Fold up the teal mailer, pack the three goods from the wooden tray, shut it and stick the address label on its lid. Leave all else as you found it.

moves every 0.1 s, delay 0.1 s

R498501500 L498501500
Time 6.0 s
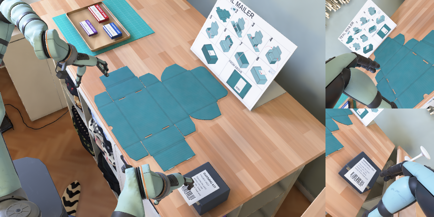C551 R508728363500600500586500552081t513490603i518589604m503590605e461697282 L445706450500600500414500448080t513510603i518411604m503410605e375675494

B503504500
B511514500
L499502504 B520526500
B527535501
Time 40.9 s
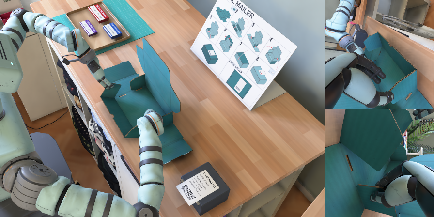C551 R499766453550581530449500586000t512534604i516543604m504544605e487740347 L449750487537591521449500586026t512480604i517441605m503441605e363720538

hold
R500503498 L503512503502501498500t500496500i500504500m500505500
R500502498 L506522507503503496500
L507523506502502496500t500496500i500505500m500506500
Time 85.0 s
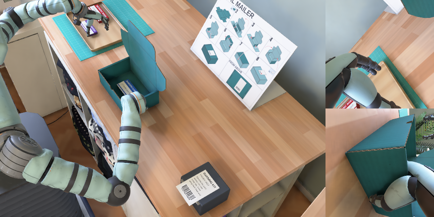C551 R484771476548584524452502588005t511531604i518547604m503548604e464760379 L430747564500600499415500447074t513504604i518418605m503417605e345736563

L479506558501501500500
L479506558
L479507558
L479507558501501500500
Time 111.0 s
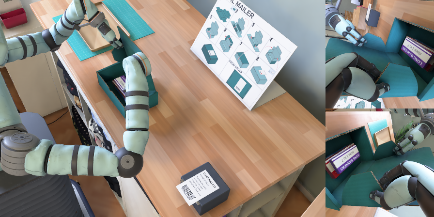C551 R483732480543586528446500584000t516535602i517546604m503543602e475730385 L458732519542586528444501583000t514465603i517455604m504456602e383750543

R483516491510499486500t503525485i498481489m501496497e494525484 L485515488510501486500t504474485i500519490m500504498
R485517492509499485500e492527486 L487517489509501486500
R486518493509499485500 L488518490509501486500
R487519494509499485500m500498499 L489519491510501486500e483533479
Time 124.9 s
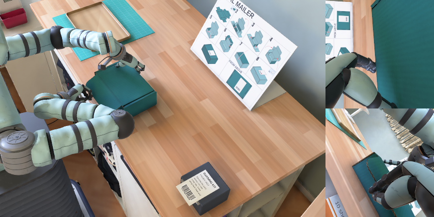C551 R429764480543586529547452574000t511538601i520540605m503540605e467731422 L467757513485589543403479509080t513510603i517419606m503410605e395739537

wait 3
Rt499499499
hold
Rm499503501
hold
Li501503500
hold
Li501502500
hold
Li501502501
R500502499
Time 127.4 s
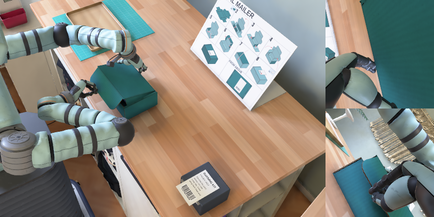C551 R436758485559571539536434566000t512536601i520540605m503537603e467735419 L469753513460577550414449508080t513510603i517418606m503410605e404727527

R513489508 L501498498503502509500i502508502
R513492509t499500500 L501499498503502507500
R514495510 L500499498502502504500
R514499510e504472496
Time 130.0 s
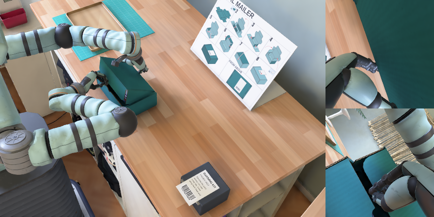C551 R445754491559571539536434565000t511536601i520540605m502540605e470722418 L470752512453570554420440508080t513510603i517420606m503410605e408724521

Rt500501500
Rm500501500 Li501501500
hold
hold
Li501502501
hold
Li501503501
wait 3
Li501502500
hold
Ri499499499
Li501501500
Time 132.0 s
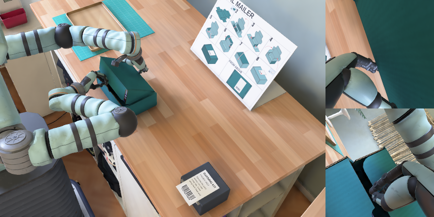C551 R445754491559571539536434565000t511537601i519541605m503540604e470722417 L470752512453570554420440508080t513511603i517419606m503410605e408724521

R498502499 L493504500495499487500i501502500
R496501498 L492506501495499485500
R494500497 L492506501495498486500
R493499496m500500501 L494506501496499487500i501501500
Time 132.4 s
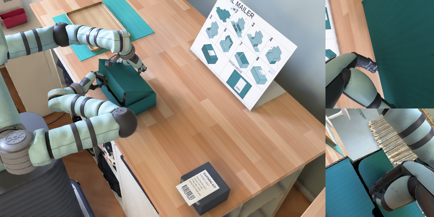C551 R444754490559571539536434565000t511537601i519541605m503540604e470723417 L468754512466581548410457510080t511512603i518419606m503410605e403729529

R492499495 L495506501497500488500t503498501
R489498493 L496507501498500490500t504497502
R488495493499500501500e499502502 L497506501498499492500t505496502i500497500
R496485498496500505500e502482498 L497504500498500495500t504495502i500497499
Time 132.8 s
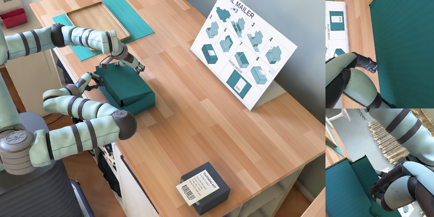C551 R439752487558572539537434566000t511537601i519541605m503540605e469727418 L467756512481588544404474510080t512513602i518418606m503410605e396736536

R507478505493501510500e506464491 L499503500
R519484512492501513500 L501500501501500503500t503495502
R526496517492500513500 L502496501502500507500i500498500
R521508514494499510500 L501488503502500507500i500495500
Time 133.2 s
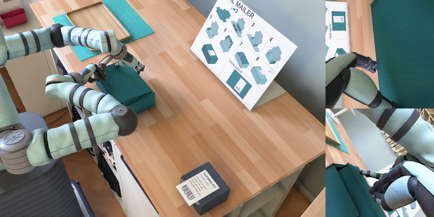C551 R446746492545585529547450572000t511537601i519541605m503540605e471716413 L467755513478587545405470511080t515509604i518416605m503410605e397734535

R512516507496499507500 L498481507502500505500t499501500i500495499
R504519503 L490478512501500503500t498502499
R500518500i500498500 L485480515t498502499
R498512500 L489489511
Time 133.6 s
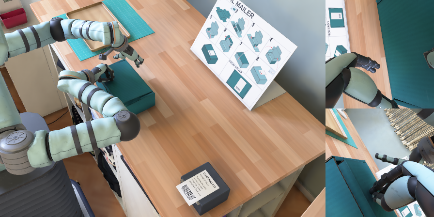C551 R449753494539588526550456575000t511537601i519541605m503540605e472720411 L464746517473585546407465510080t513510603i518411604m503410605e396727538

L496497504
hold
R500502499
L499501499
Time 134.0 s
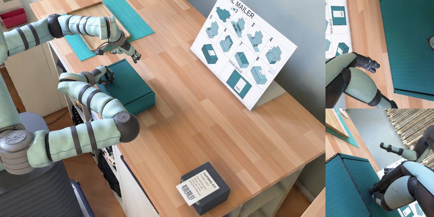C551 R449754494539588526550456575000t511536601i520540605m503540605e472721411 L463745518473585546407465510080t513511603i518411604m503410605e396726539

hold
Re500516498
R499502500t501501500e498540497
Re493551498
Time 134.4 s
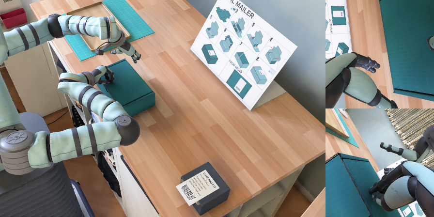C551 R449754494539588526550456575000t511536601i520540605m503540605e472724411 L463745518473585546407465510080t513511603i518411604m503410605e396726539

Rt501508498i498494498m501497498e488553499
Rt502514495i497490496m501495497e483551501
Rt503515495i497489496e478550504
Rt503515494e473548506
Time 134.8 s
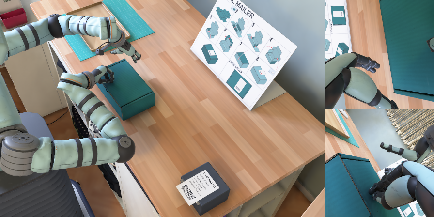C551 R449754494538589526550456575000t511540601i519538604m503541605e464754411 L463745518473585546407465510080t513511603i518411604m503410605e396726539

R500497499t503513495i498493497m501496497e474536509 L499500500498503499500t500494502i500509502m500504500e501503499
R500486499t503501499i500502500m501502498e485513514 L498499499494510498500t500488501i500514501m500510499
R504480491498496497500t502486502i500515502m500511500 L497498499490515498500t500488501i500514501m500511500
R514482472493486490500t501478503i499520501m500515500 L497498501489516498500t500490500i500511500m500512500
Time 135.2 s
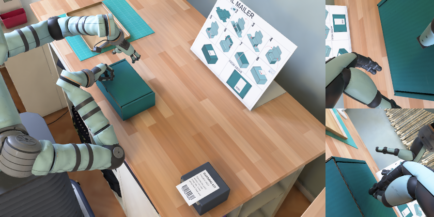C551 R450750493539588526549456575000t511540601i519540605m503544605e457763413 L463745518479588543408468522069t513502605i518423606m503417605e395729539

R523487454489478485500i500517501m500511500 L498498500489517498500t499490500i500511500m500513501
R527490446488474484500i499510499m500509500 L498498498489517498500t499490500i500511500m500512500
R527490445487473484500 L498498497489517498500t500491500i500511500m500512500
R526490446487474484500m500503500 L498498499489516498500t500491500i500506500
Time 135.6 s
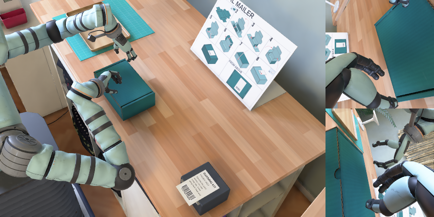C551 R460744474549583527511463592026t513520604i518558606m503558605e468755389 L463744518492595530416477550042t512490605i518436606m503433606e391736542

R525490448487474484500i500501500e491468420 L497498501489516498500t500492500i500504500m500506500
R526490448487473483500e482470428 L497499501489517498500t500497500m500504500
R526490448487474483500e477471438 L497499501488517498500t500498499i500502499m500501499
R525492448487476482500e476476452 L498499501488516498500t500498500i500500499m500501500
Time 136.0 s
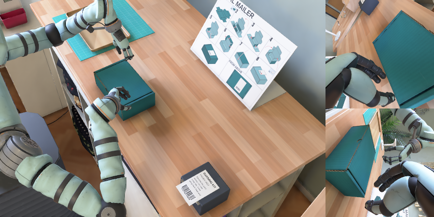C551 R473738448558574534461488591028t513519604i518560605m503560605e461740347 L462742517502599512434492575028t513482605i518442605m503440605e390741541

R523495449486477481500e477483463 L498499501491514498500t500498500i500499500m500501500
R520500450485478479500e479491472 L498500500495507499500
R518503450485480478500e480496478 L499500500499502500500
R516506451484482477500e481502482
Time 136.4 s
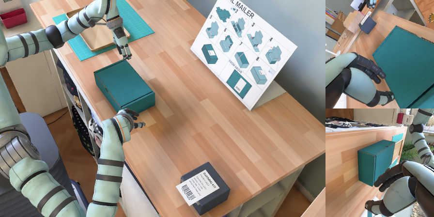C551 R482736429566564541437517575028t513519604i518560605m503560605e452738335 L462742517505600502445501583026t513480605i518441605m503441605e390742541

R515507451484483476500
R515508452484483475500
R515508452484483475500 L498501501
R516508451484483476500
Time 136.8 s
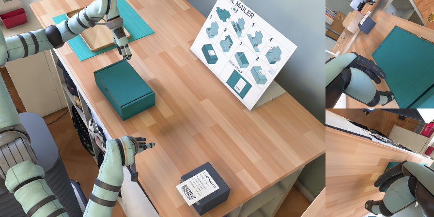C551 R490738408574547548433556549028t513519604i518560605m503560605e442744328 L462742517504600503445500583026t513480605i518441605m503441605e390741540

R516508451484483476500
R516508451484483476500e486519499
R517508451484483475500
R518509452485483475500
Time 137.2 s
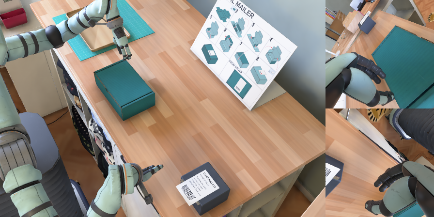C551 R497741386574531560451586516028t513519604i518560605m503560605e433754326 L462742517504600503445500583026t513480605i518441605m503441605e390741541

R517517456486485477500
R517533466488489482500e499538528
R515537479491493488500e503536533
R508523492496497494500
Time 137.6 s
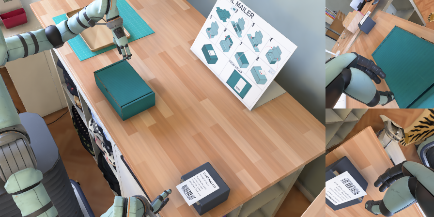C551 R505750370568520571479597492028t513519604i518560605m503560605e429769334 L462742517504600503445500583026t513480605i518441605m503441605e390741541

hold
R498502500499500500500
hold
hold
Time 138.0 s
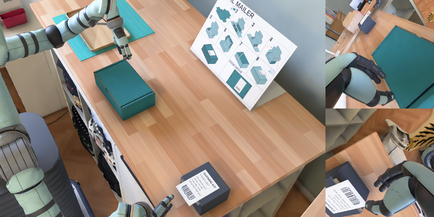C551 R506754369567520572482598489028t513519604i518560605m503560605e429775339 L462742517504600503445500583026t513480605i518441605m503441605e390741541

hold
hold
R499500502 L498501501
R499500502
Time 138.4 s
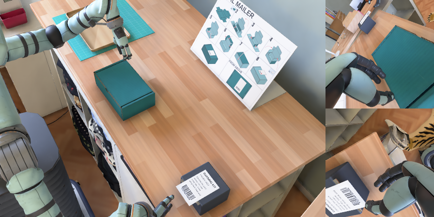C551 R507754369567520572482598489028t513519604i518560605m503560605e429775339 L462742517504600503445500583026t513480605i518441605m503441605e390741541

L498501501
hold
hold
R509504506t500502500i500499500m500499500
R519507511t500503500
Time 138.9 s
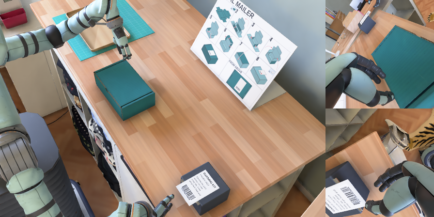C551 R507754369567520572482598489028t513519604i518560605m503560605e430775341 L462742517504600503445500583026t513480605i518441605m503441605e390741541

R521507512t501508499i500495499m500498500
R517506510t500504500i500496500m500496500
R512504508t500503500i500496500m500496500
R507502506t500502500i500497500m500496500
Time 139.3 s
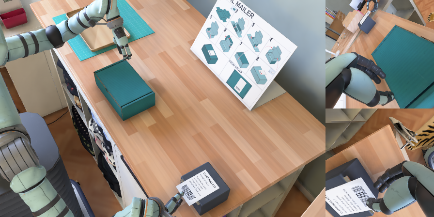C551 R516757374567520572482598489019t513525604i518555605m503557605e436775347 L462742517504600503445500583026t513480605i518441605m503441605e390741541

Rt500503500i500496500m500496500
R500501501i500496500m500496500
Rt500503500i500496500m500495500
Rt500503500i500496500m500495500
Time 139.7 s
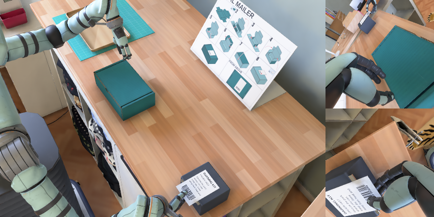C551 R518757375567520572482598489011t513527604i518551605m503552605e437775348 L462742517504600503445500583026t513480605i518441605m503441605e390741541

Rt499503500i500496500m500495500
Rt499503500i500496500m500495500
Rt500503500i500496500m500495500
Rt500504500i500495500m500495500
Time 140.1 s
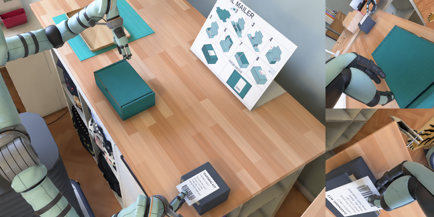C551 R518757375567520572482598489004t513530604i518547605m503546605e437776348 L462742517504600503445500583026t513480605i518441605m503441605e390741541

R498500500t500504500
Rt500501499i500499499m500499499
Rt501507497i500496498m501497498
Rt502513494i499493496m501495497
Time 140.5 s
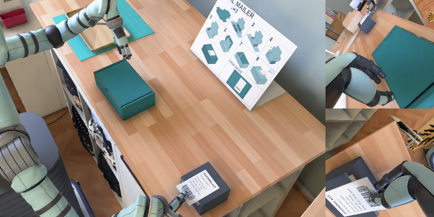C551 R518757375567520572482598489000t513532604i518543605m503543605e437775348 L462742517504600503445500583026t513480605i518441605m503441605e390741541

R498500499t502515494i499492496
Rm500495497
R498498499t501513495
R498495499e506493497
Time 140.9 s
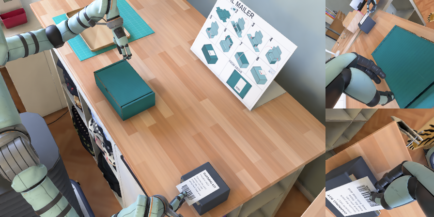C551 R518757375567520572482598489000t513534603i517542604m504543605e437775348 L462742517504600503445500583026t513480605i518441605m503441605e390741541

R497490498
R495485497
R494481497
R494479498
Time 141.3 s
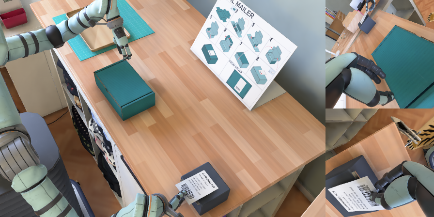C551 R517752374567520571482598489000t513534603i517542604m503542605e438771343 L462742517504600503445500583026t513480605i518441605m503441605e390741541

R492476504
R489471515e510474485
R484475528e511478491
R480488540e509487497
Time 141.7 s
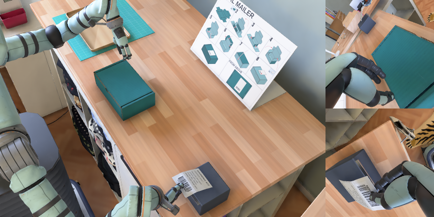C551 R514742377567520571482598489000t513534603i517542604m503542605e440765339 L462742517504600503445500583026t513480605i518441605m503441605e390741541

R478497546e509493502
R478500548e511493505
R478501548e514490506
R477501548e517488508
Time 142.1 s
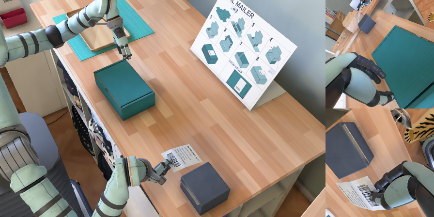C551 R505738396567520571482598489000t513534603i517542604m503542604e442763339 L462742517504600503445500583026t513480605i518441605m503441605e390741541

R477501548e521485510
R477501548e524482513
R477501548e527481517
R478501548e529479522
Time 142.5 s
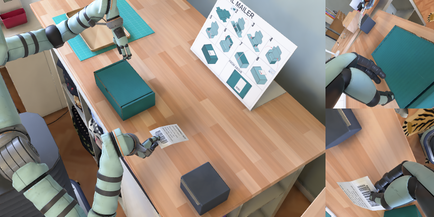C551 R494738420568520571482598489000t513534603i517542604m503542604e452758346 L462742517504600503445500583026t513480605i518441605m503441605e390741541

R478501548e530477527
R477500548e530477533
R475500547e529478539
R474501546e526480544
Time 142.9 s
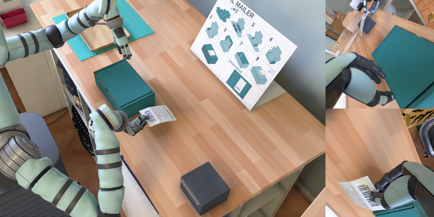C551 R486738438567520571482598489000t513534603i517542604m503542604e461752355 L462742517504600503445500583026t513480605i518441605m503441605e390741541

R473502546e523481548
R472501545e519481551
R470501545e515481553
R470501545e510482555
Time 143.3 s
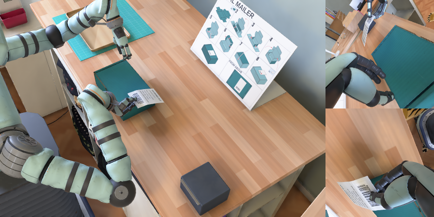C551 R475739458568520571482598489000t513534603i517542604m503542604e470746375 L462742517504600503445500583026t513480605i518441605m503441605e390741541

R470502544500498500500e506484555
R470502544e501485555
R471506542e496490551
R474513538e491500543
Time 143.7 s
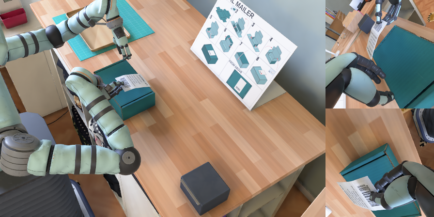C551 R461740480567520572483598489000t513534603i517542604m503542604e471740404 L462742518504600503445500583026t513480605i518441605m503441605e390741541

R481514526
R490508511
hold
hold
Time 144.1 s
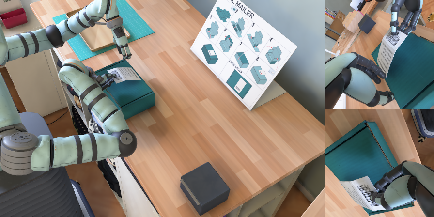C551 R454744489567520572483598488000t513534603i517542604m503542604e469741411 L462742518504600503445500583026t513480605i518441605m503441605e390741541

hold
hold
R498506500499499502500 L502502490
R498512499498499504500 L506504480e511499489
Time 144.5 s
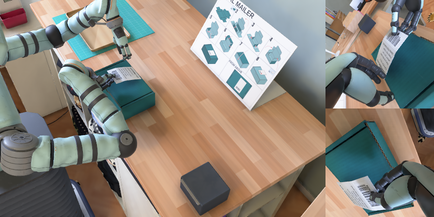C551 R454744489566520572482598489000t513534603i517542604m503542604e469742411 L462742518504600503445500583026t513480605i518441605m503441605e390741541

R499513499497500506500 L511506473e515500483
R500512499495500508500 L515509472
R500510499494500509500 L514514476
R500507499494500509500 L509518483
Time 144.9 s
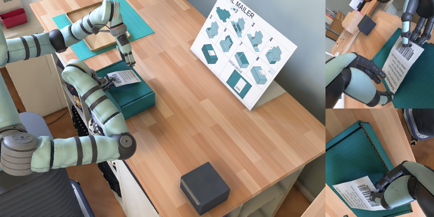C551 R454750489563532571472594482000t513534603i517542604m503542604e468743410 L468745506504600503445500583026t513480605i518441605m503441605e396744533

R499503500496500506500 L504518490
L502517495
R499501500 L500515498
R499501500500500500500t500510497i500494498m500497499 L499512499
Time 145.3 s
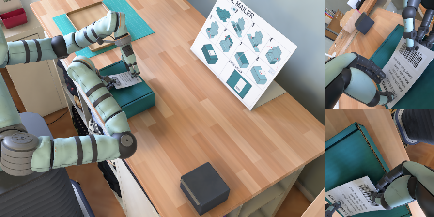C551 R454751489560540569465591478000t513534603i517542604m503542604e469742410 L470753502504600503445500583026t513480605i518441605m503441605e396748530

R500501500497500505500t500503499i500498500m500499500 L499506499
R501501500493500511500t500499500i500501500m500500499 L499505500
R502500500492500513500t500499500i500502500m500501500e503484505
R502500501492500513500t500498500i500503500m500502500
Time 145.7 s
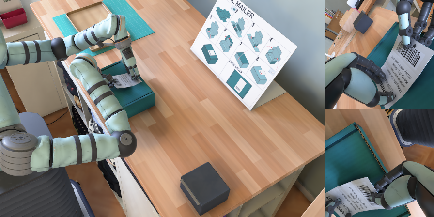C551 R454751489556551566456585472000t513532604i517542604m503543605e469739411 L470754502504600503445500583026t512480605i518441605m503441605e396749530

R501499501491500513500t500498500i500503500m500502500 Li500501500
R501499500491500513500t500494500i500508500m500507499
R500499500493500512500i500510500m500510499 Lt501499499
R498499498495500510500i500511501m501510500
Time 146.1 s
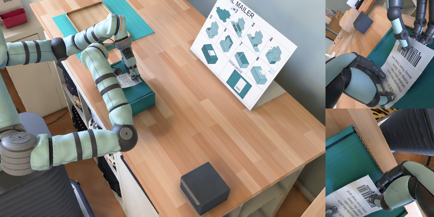C551 R454751489545567559442572462004t512530604i517546604m503547605e470735413 L470754502504600503445500583026t512481605i518441605m503441605e396749530

R490499493498500503500i500509501
R482500488502500496500t500499501i500507501m500500501e502496497 L497504499t500499500i499500500
R478501485506500490500i500503501 L491504495
R477502485509500487500t500499500i500498500m500497500 L485504491i500498500
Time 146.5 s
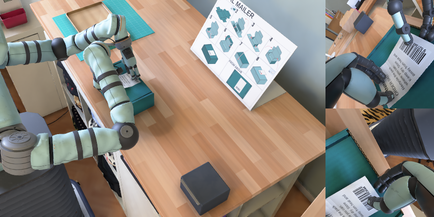C551 R449751486543569558440570461018t512526604i517557605m503556605e471734411 L470754502505600503445500583024t513479604i517443605m503442605e395750531

R478500486509500486500i500496500 L479504488i500498501e493507504
R483496486508500487500t500497500i500499500m500502500 L476504486
R498491480506500489500t500491500i500507500m500508500 L476504485t501501501i501499501
R513488472504500492500t500497500i500502500m500503500e509487472 L476504485
